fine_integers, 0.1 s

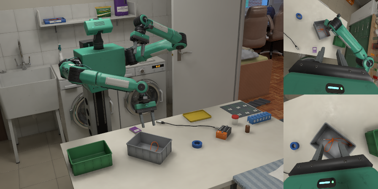R 781 -32 191, 38 -7 -92, -21 -98 -1, 50. L 517 75 523, 47 -39 -79, -4 -91 42, 40. Camera 2013 -737 953, -81 44 -38, 50 87 -5
78073,-3216,19135,30316,-3314,6078,4966,51725,7473,52292,26262,870,6778,4048

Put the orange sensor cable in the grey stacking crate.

78031,-3224,20229,30291,-3291,5941,4968,51742,7488,52281,26265,873,6774,4048
